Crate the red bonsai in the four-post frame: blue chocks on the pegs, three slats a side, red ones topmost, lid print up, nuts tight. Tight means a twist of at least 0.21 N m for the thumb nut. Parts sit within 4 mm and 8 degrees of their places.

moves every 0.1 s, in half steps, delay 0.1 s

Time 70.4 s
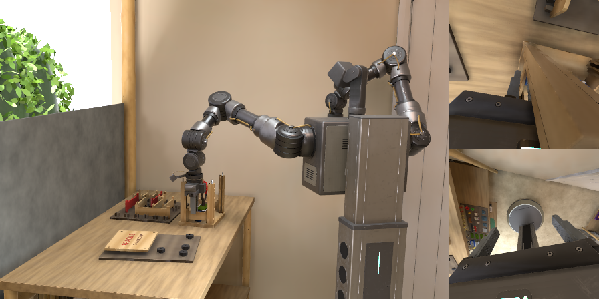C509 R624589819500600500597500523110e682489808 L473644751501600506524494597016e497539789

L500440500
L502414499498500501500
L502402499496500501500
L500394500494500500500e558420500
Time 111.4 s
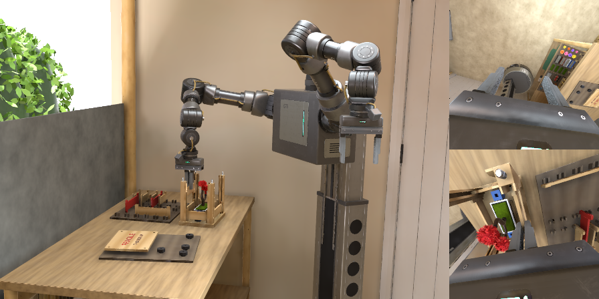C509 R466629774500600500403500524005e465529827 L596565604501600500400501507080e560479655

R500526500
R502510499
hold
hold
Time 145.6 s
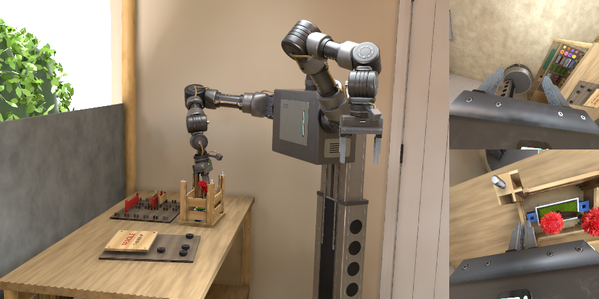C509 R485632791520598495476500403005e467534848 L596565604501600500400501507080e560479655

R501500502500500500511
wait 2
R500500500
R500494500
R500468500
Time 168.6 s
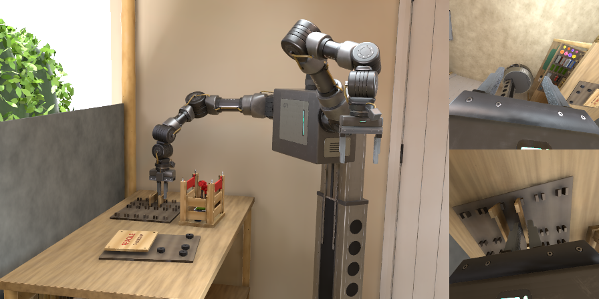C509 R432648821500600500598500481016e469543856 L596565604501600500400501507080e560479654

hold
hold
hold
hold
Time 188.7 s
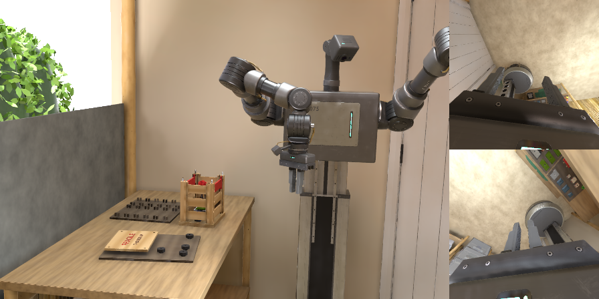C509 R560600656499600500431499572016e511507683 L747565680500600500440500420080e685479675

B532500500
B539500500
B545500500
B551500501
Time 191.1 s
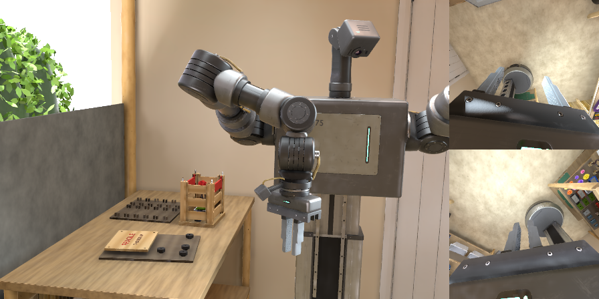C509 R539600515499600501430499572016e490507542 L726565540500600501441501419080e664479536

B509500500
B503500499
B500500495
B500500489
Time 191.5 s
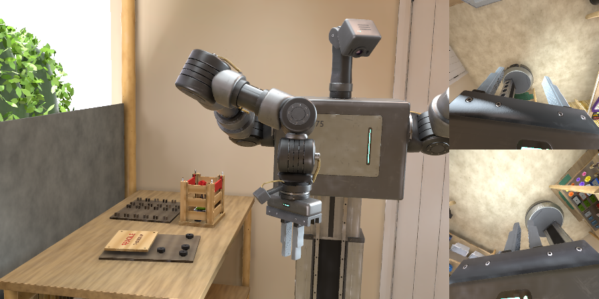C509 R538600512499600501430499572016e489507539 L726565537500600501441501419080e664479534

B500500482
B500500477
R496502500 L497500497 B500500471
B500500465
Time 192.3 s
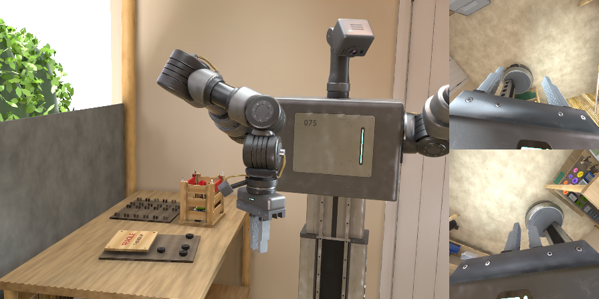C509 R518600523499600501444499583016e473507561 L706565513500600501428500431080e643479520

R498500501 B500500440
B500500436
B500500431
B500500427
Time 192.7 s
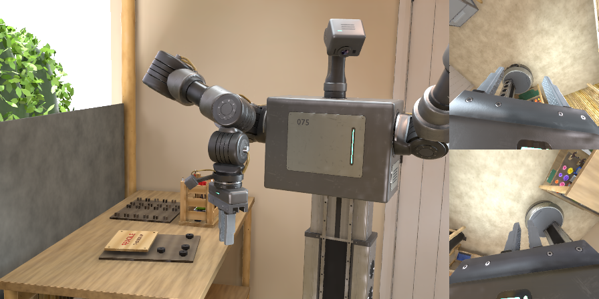C509 R499600537499600501461499592016e462507583 L683565493500600501416500445080e621479511

B500500425
L498500501 B500500422
B500500420
B500500416
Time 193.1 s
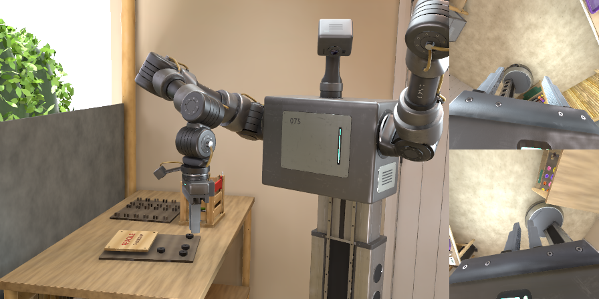C509 R480600559500600501482499598016e454507613 L649565475500600501406501466080e592480506

R499500503 B500500416
B500500414
L498498501 B500500414
B500500413
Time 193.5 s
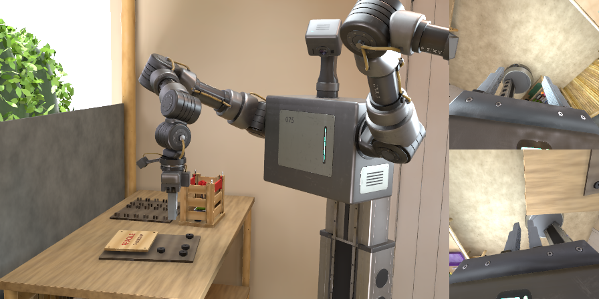C509 R467600584500600501504499600016e453507638 L614565464501600501401501487080e569480507

B500500413
B500500414
B500500414
B500500415
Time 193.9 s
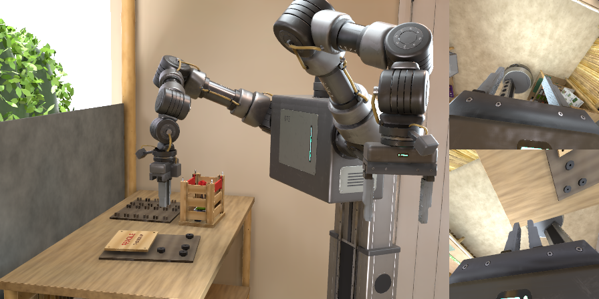C509 R459600620500600501533499594016e463507680 L564565463501600500401501516080e531480519

B500500417
B500500420
B500500422
B500500425
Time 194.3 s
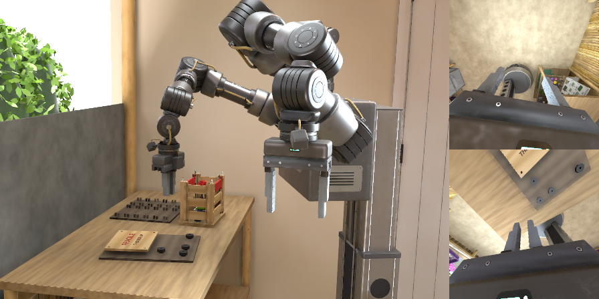C509 R459600647501600501553499585016e474507701 L529565472501600500407501537080e511480531

R502498499 L504500499 B500500428
B500500432
B500500437
B500500440
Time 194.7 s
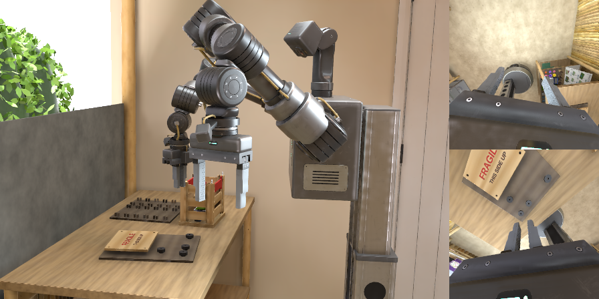C509 R467600677501600501571499570016e497507728 L493565489501600500419501558080e488480553

B500500446
B500500450
R499500498 L502500499 B500500456
B500500460
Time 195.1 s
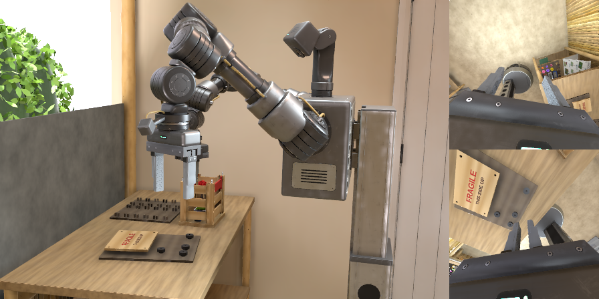C509 R476600695501600501581499558016e512507740 L472565506501600500429501570080e477480569

B500500466
L501500497 B500500472
B500500479
B500500485
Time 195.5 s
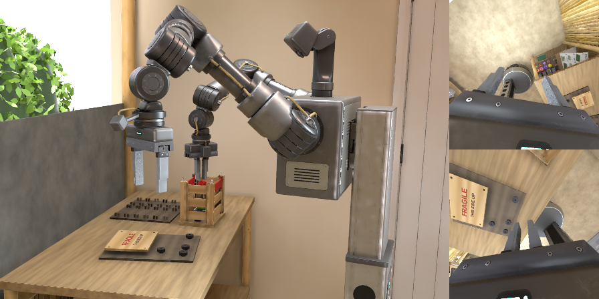C509 R483600705501600501587499550016e522507746 L461565517501600500436501577080e472480578

R499500496 L503500497 B500500490
hold
B509499499
B521500501
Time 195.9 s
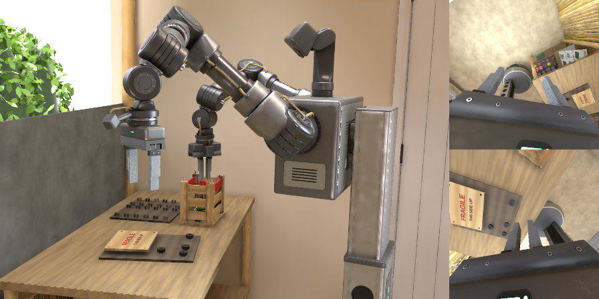C509 R484600707501600501588499548016e523507747 L458565520501600500438501578080e470480581

R495502504 B528500502
B523500502
hold
hold
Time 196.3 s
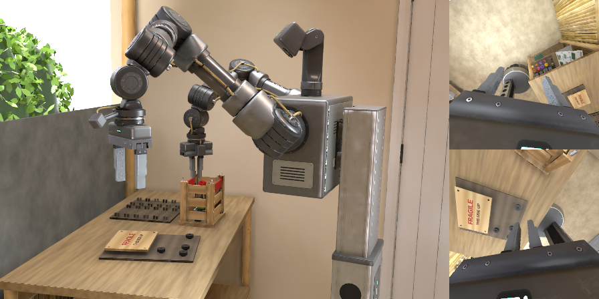C509 R474601712502600500588498548016e515507751 L448566525501600500438501578080e462480584

hold
hold
hold
hold
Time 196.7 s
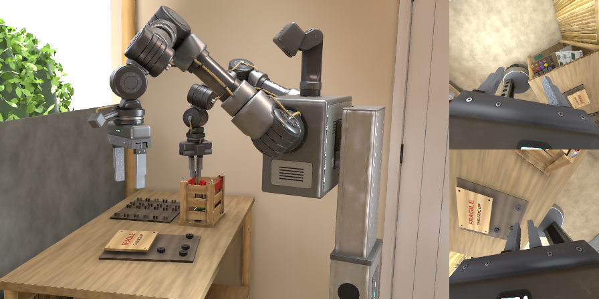C509 R477599710500600501588499548016e515507751 L452565523500600500438500578080e463479584

hold
hold
hold
hold
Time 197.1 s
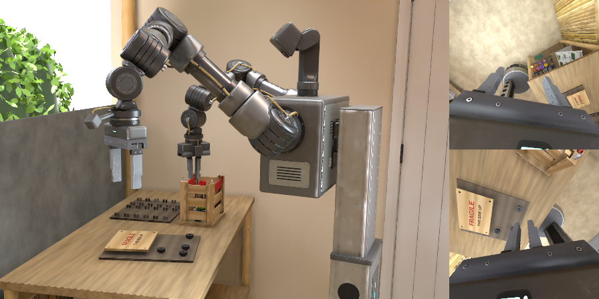C509 R475601711501600501588498548016e515507751 L449566524501600500438501578080e463480584

R502498499
R500504500499504498540
R514510491499512496540
R533512479499522492540
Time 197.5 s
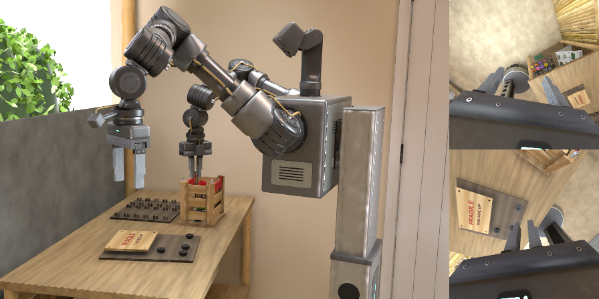C509 R476601711502600500589498546028e515507751 L450565524501600500438501578080e463480584

R549514471498532490540
R554518467498536490540
R553520465496538489540
R551520466494538489536
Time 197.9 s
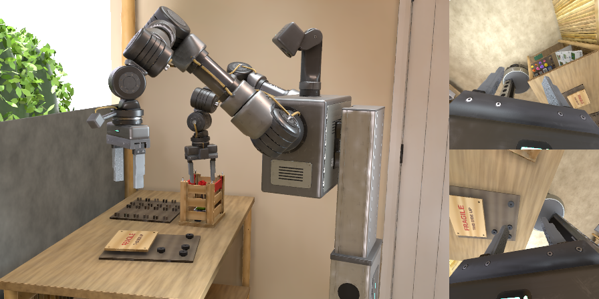C509 R485604704508600498596493526081e514511751 L450565524501600500438500578080e463480584

R551520466494538489500
R555520464494538489500
R556518462491540488500
R552518463492538490500
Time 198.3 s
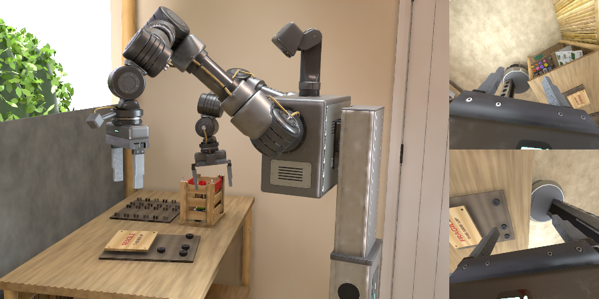C509 R494607698513599492599487503110e513516753 L450565524501600500438501578080e463480584

R548518463492538490500
R544520464493538492500e501530515
R539518466491540493500e505528513
R533516468492540495500
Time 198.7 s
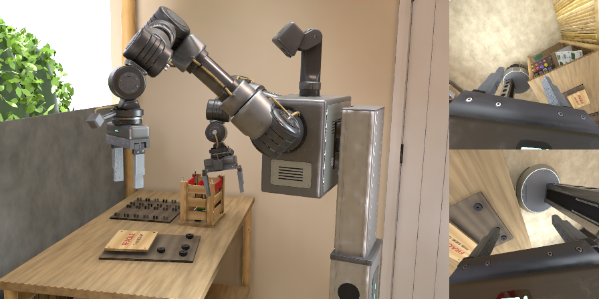C509 R504611691516597483595480477110e514522757 L450565524501600500438501578080e463480584

R527514469492540497500
R519514471492538497500
R512512474492538497500
R506512476495540498500
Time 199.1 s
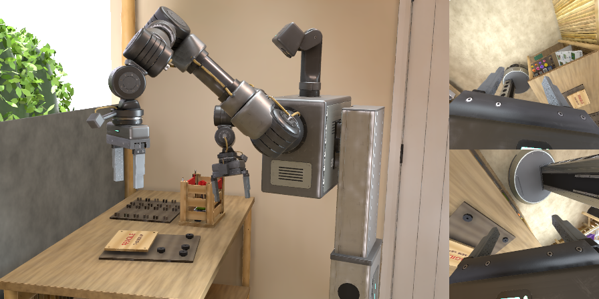C509 R510615684512595473583475450110e515529760 L450565524501600500438500578080e463480584

R500512478495540498500
R495510482497534499500
R496504491497520499500
hold
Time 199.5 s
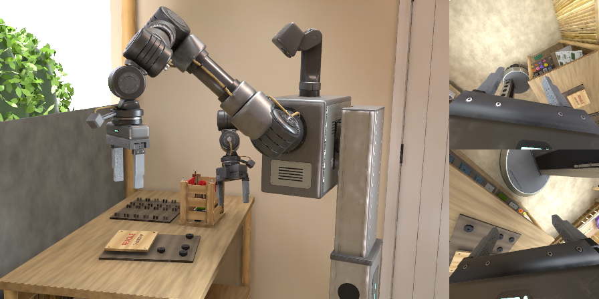C509 R510617680506594468567473431110e514533760 L450565524501600500438501578080e463480584

R500500500
hold
hold
R496502495500512500500
R491506488498528501500
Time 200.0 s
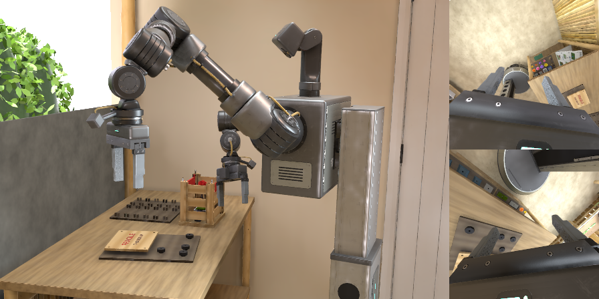C509 R510617679505594467566472430110e514534760 L450565524501600500438501578080e463480584

R489510483498536501500
R487510483498538501500e490508491
R487510483497540499500e489506489
R487508483496540500500e490506485
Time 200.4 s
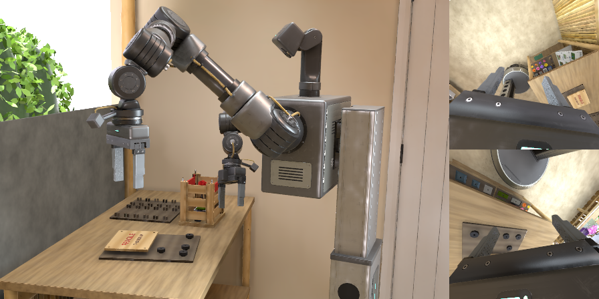C509 R507619676497594466547471417110e512536758 L450565524501600500438501578080e463479584

R489510483496540501500
R487508483496540501500
R487508483498540501500
R488510485498540501500
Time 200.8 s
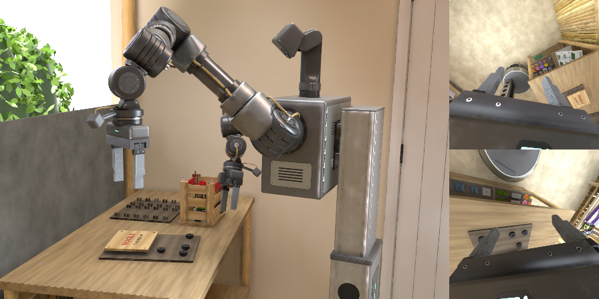C509 R505620673488593465525469408110e510537756 L450565524501600500438501578080e463480584

R488510485496540501500
R486508486496540501500
R482508487496540501500
R479508491494540500500
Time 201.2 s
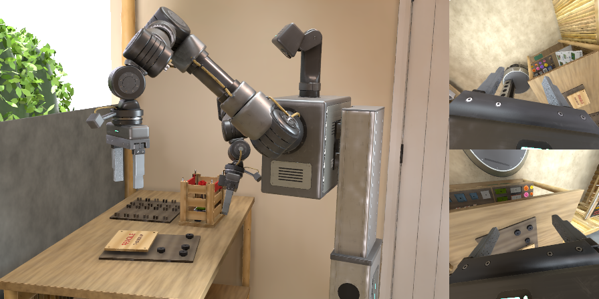C509 R502622670477592469495467406110e505538747 L450565524501600500438501578080e463480584

R476508492490538502500
R472508494486538503500
R467506498484536504500
R462506502482536505500
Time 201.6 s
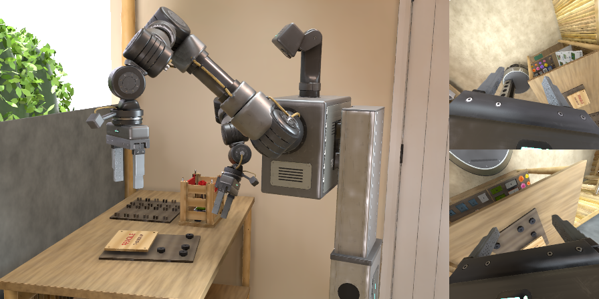C509 R497624668467589469471460413110e504541746 L450565524501600500438501578080e463480584

R457504506481534507500
R456504508478532510500
R452502510477532513500e531548542
R449502511477530513500e535550542
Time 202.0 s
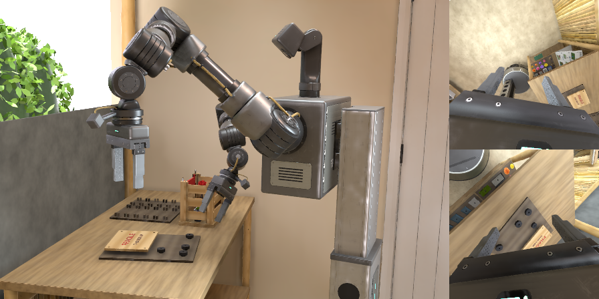C509 R488625669455583466454446429110e509550753 L450565524501600500438500578080e463480584

R449500511478530515500
R449500513478530515500
R449500513479530517500
R450500515481530518500
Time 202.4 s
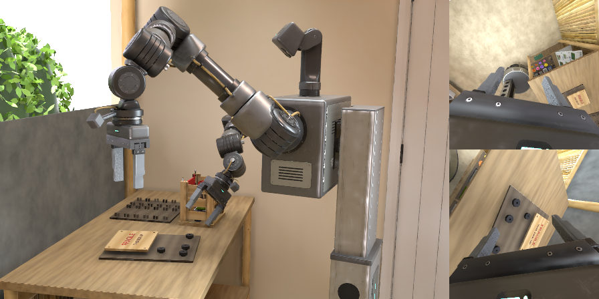C509 R479625671442574465447434447110e514558759 L450565524501600500438501578080e463480584

R450500515482530520500
R449498513483530522500
R450498515484530521500
R452496514485530523500e568616487
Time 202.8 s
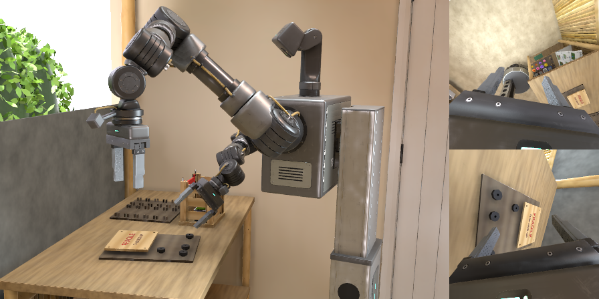C509 R468626674427561470447421467110e525576763 L450565524501600500438500578080e463480584

R453496516488530524500e568626466
R456498519490530523500e553620443
R454496520490530523500e525592431
R451496518490530525500
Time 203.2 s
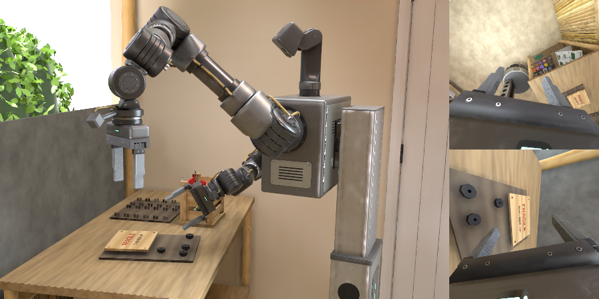C509 R458626678413546484455411487110e537603754 L450565524501600500438501578080e463480584

R449500517493530526500
R449510517495530526500
R454520513495526521500
R462532508499516513500
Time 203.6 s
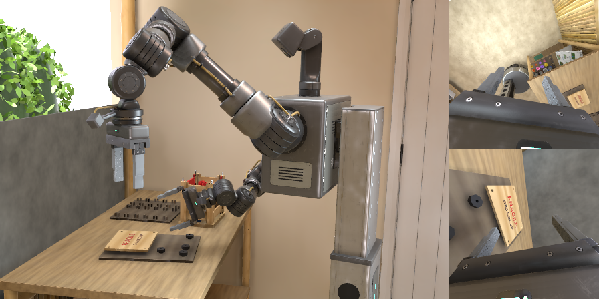C509 R449627681406533498467406498110e536610743 L450565524501600500438501578080e463480584

R475532501
R487518501
hold
hold
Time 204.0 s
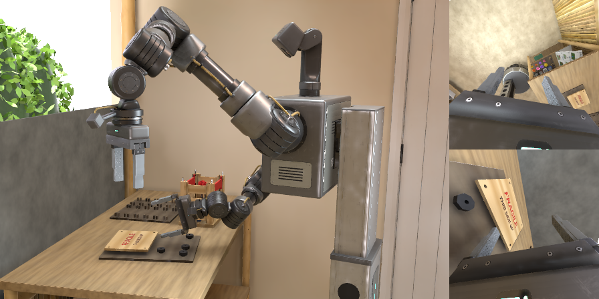C509 R444632682404528505472404501110e536613737 L450565524501600500438501578080e463480584

hold
hold
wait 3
R487508499498500501500
R472518500
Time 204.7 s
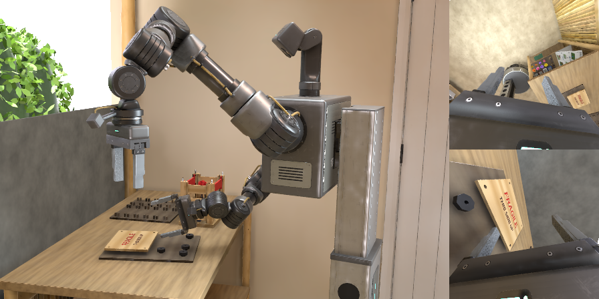C509 R443633682404528505472404501110e536613737 L450565524501600500438500578080e463480584

R466520500e486490497
R467516502
R464508501
R462502502
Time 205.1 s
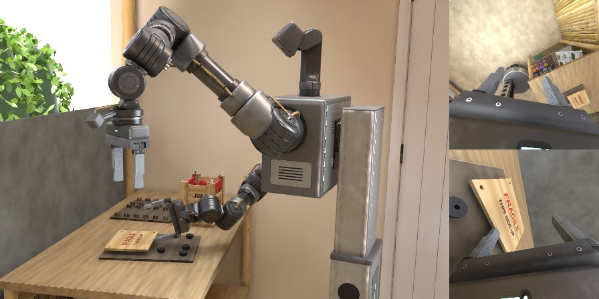C509 R436636682404527505473404502110e533612736 L450565524501600500438501578080e463479584

R460500502
R458502503
R458502503
R458500501
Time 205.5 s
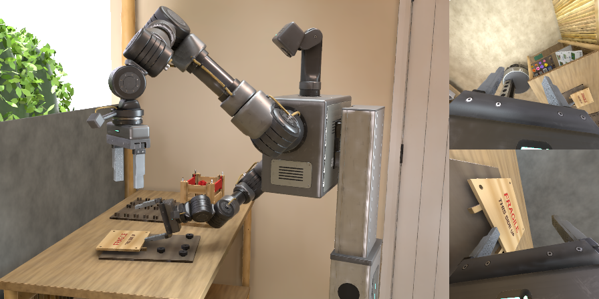C509 R428636683404528505472404502110e530610734 L450565524501600500438500578080e463479584

R460498500
R467498502
R490496502
R513492499
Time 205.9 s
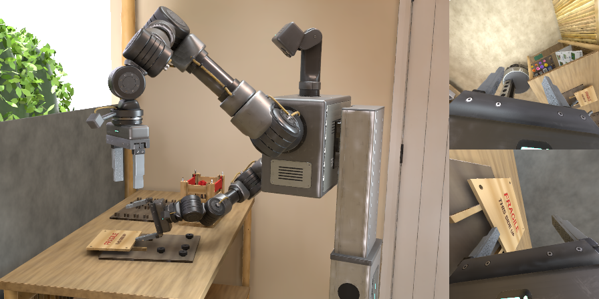C509 R421636683404528505472404502110e528609732 L450565524501600500438501578080e463479584

R517494500
hold
hold
R500500500
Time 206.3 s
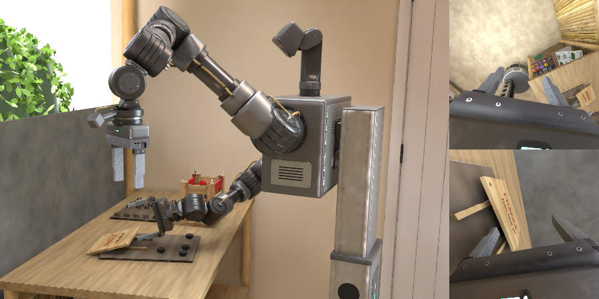C509 R424635683404528504472404502110e528609733 L450565524501600500438500578080e463479584

hold
R496500500
R485502501500498500500
R477504500
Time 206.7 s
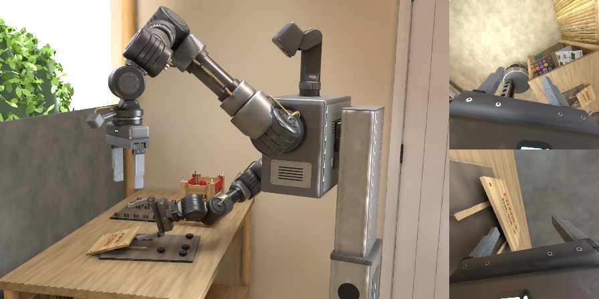C509 R422635683404528504473404502110e528609732 L450565524501600500438500578080e463479584

R475506501
R476508498e486492490
R477506500
R481504501
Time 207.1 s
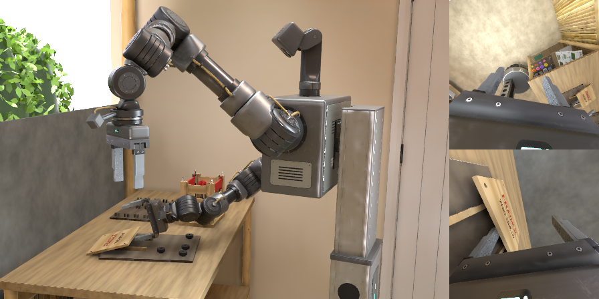C509 R417637683404528504473404501110e525608730 L450565524501600500438501578080e463480584

R490502502
hold
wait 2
R502502499500500500460
R502504499499500498460
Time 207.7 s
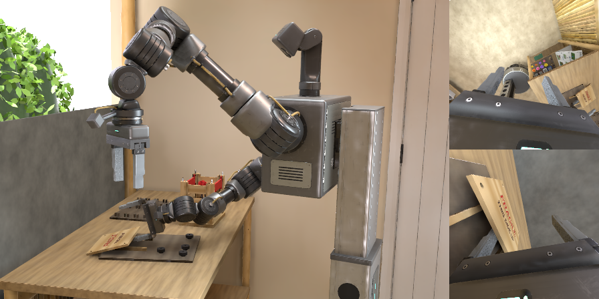C509 R416637683404528504472404501110e525607730 L450565524501600500438500578080e463480584

R502508499500500496460
R503510501500500494460
R504512500499500492460
R504514500499500492460
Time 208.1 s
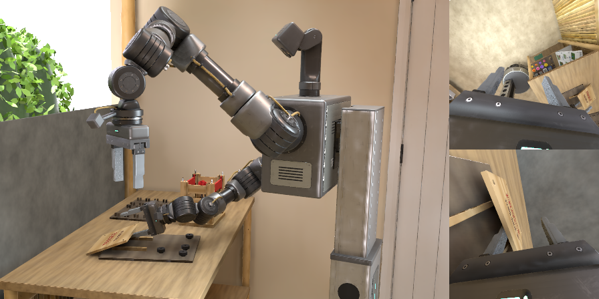C509 R416639683405532504468405502054e525608730 L450565524501600500438501578080e463480584

R504514500501500491460
R503514501501500491460
R502512499499500492500
R504512500500500494500
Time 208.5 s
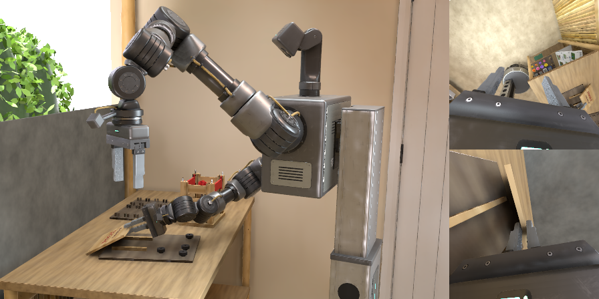C509 R417642683407537504463407502007e525608730 L450565524501600500438501578080e463480584

R504512499500500494500
R502510499500500496500
R502504499
R503500501499500498500
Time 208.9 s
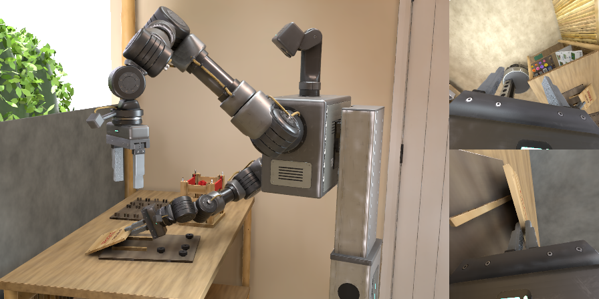C509 R417644683409540504460408502007e525608730 L450565524501600500438501578080e463480584

hold
R500500500500500500500
hold
hold
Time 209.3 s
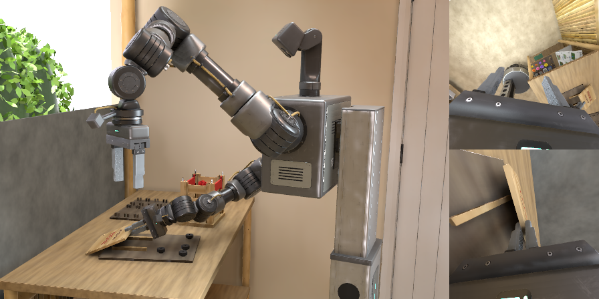C509 R418644683409541504459409502007e526608730 L450565524501600500438501578080e463480584

hold
R500478500
R501456502
R505440507
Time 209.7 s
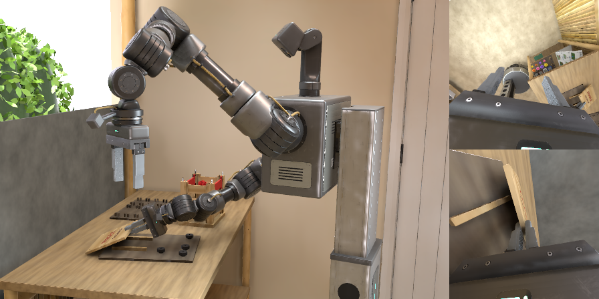C509 R418642683409541504459409502007e525608730 L450565524501600500438501578080e463480584

R512438515501500502500
R529428532500502506500
R545422551499504509500
R554418563500504511500e528472579
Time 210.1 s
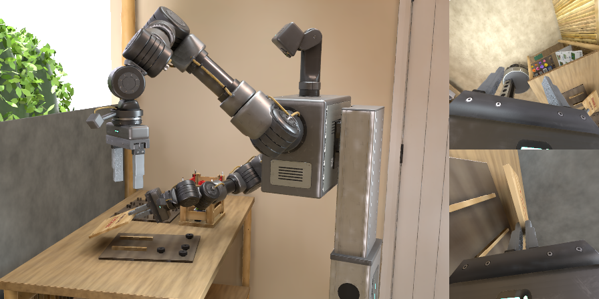C509 R422628687408539504461408502007e526605737 L450565524501600500438501578080e463480584

R555416567502504510500e528466579
R558420568502504510500
R561424571502506510500
R564436574501506513500
